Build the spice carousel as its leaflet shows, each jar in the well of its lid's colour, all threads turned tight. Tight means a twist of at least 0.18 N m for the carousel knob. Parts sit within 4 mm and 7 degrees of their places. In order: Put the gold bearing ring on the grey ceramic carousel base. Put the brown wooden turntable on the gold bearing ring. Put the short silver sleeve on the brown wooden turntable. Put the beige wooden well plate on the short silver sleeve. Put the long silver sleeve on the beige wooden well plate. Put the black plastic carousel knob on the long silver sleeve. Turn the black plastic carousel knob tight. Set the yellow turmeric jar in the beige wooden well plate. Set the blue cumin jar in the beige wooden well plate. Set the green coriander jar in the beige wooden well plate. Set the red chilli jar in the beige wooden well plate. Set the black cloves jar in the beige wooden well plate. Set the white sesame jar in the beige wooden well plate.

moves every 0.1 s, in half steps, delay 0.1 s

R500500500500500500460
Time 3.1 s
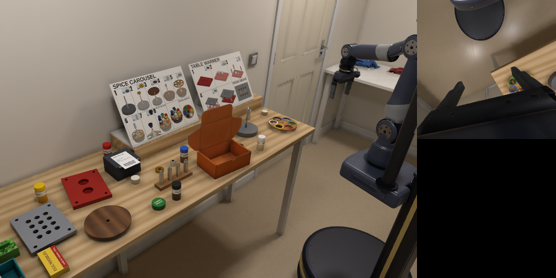C531 R681667655499600500416499446110e717582584

R500500500500500500460
R503500500500500500460
R503500500500500500460
R500500500500500500466
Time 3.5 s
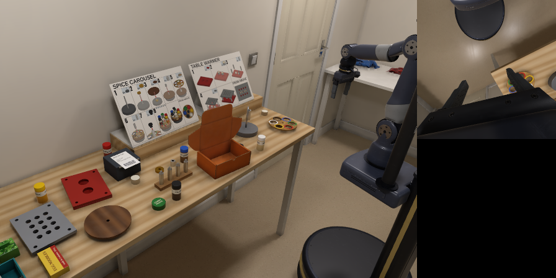C531 R681667655499600500416500446085e717582584

hold
hold
hold
hold
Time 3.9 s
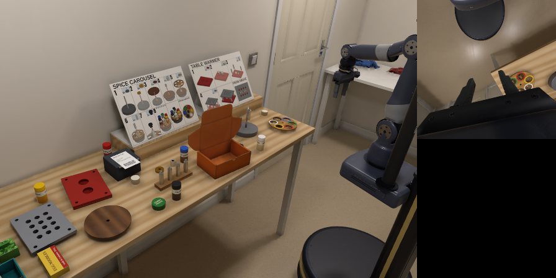C531 R681667655499600500416500446055e717582584

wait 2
B501504501
B502511502
R499498498 B504518504
B505525505
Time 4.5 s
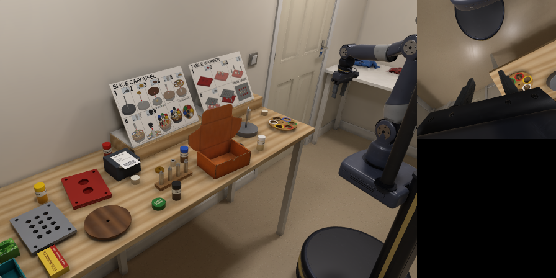C531 R679667655499600500416499446055e715582583

B507532507
B508539508
B509544509
B510548510
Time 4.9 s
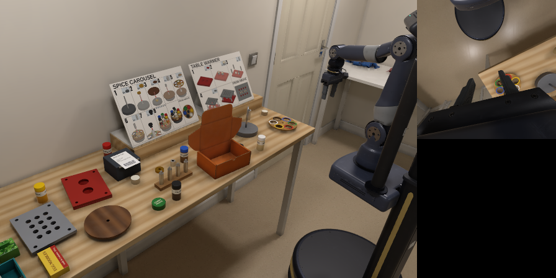C531 R661667648499600500417499444055e701582578

B511553511
B512558512
B513563513
B513565514
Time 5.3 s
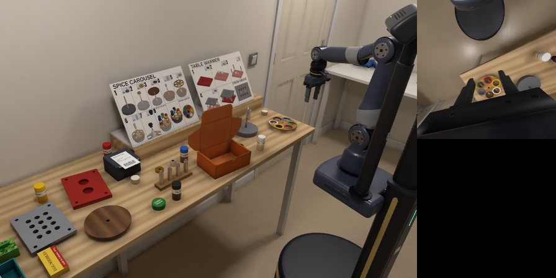C531 R635667636499600500419499441055e679582568

B513567514
B514569515
B514570515
B514570515
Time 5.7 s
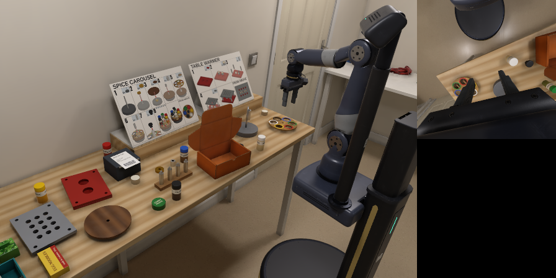C531 R604667621499600500422500437055e651582555

B513567514
B513567514
B513564513
B513561513
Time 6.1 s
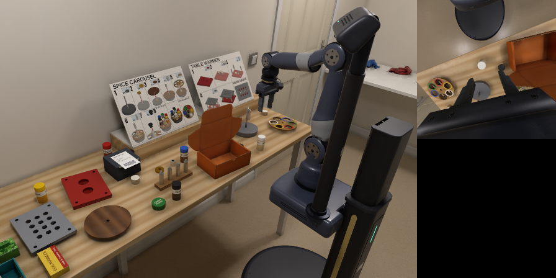C531 R576667606500600500425500434055e623582540

B512558513
B511553511
B510548510
B509543509
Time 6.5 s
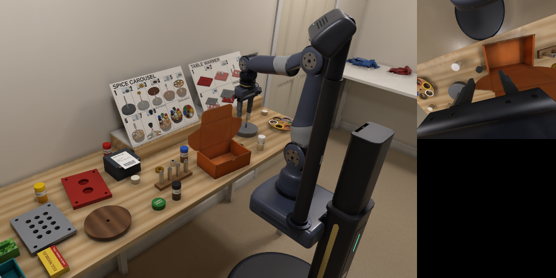C531 R548667589500600500427500431055e599582527

B507537508
B506530506
B505524505
B504517503
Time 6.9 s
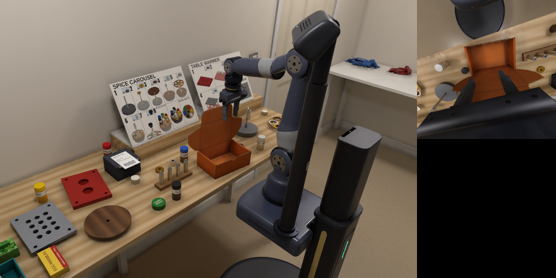C531 R533667579500600500429500430055e585582518

B502509502
hold
R504500502
hold
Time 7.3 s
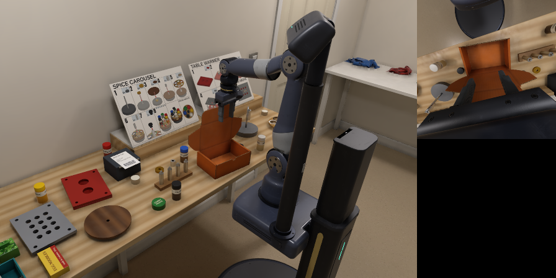C531 R530667577499600500429500429055e580582515

hold
R481488485497502497500
R458478470495504494500
R436484455491504492500
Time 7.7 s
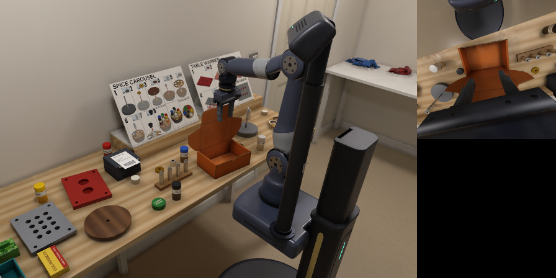C531 R528666576500600499429500430055e580582515

R422496444489506491500
R414504437489506491500
R414510437489506491500
R419518438488506492500
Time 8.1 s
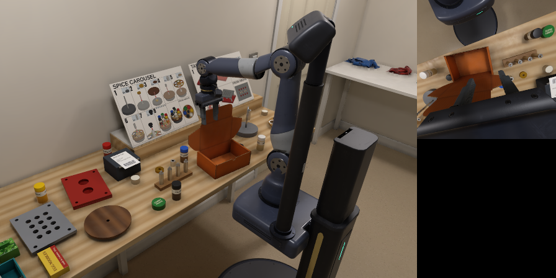C531 R510665562508599491426500433055e572583520

R423530437488506492500
R427542441488506492500
R428554451488506492500
R429566474488508492500
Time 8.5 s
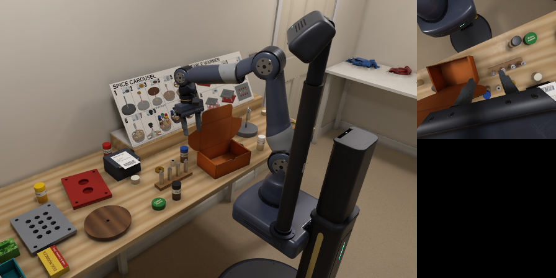C531 R495671550514598483423500436055e558586525

R432576498486508491500
R435578517486506493500
R437580526486506493500
R443580529488506492500
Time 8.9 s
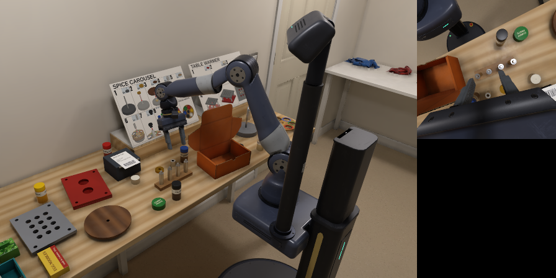C531 R479686548520594473420500440055e538597533

R444580530489506494500
R445582532489506494500
R451578529489506494500
R463568524490506495500
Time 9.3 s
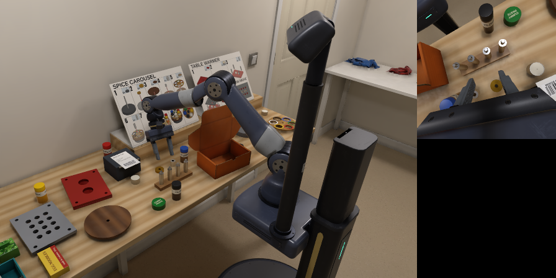C531 R464707555526589463417501444055e520615543

R478552517492506497500
R491528508
hold
hold
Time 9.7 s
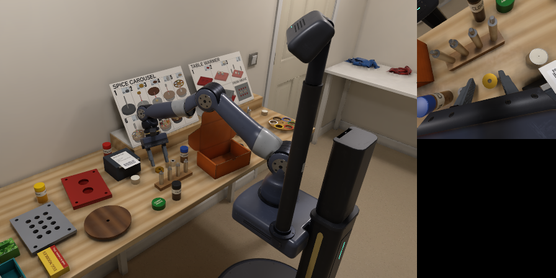C531 R460716558527586458415500447055e512629549

R503498500
hold
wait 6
R503496500
hold
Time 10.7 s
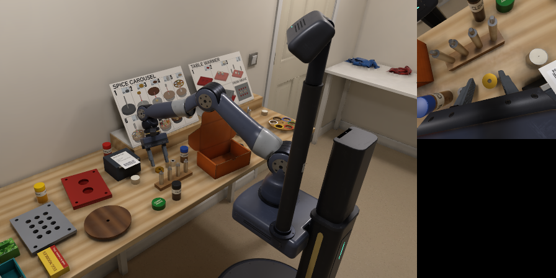C531 R460716558527587458415500447055e512629549

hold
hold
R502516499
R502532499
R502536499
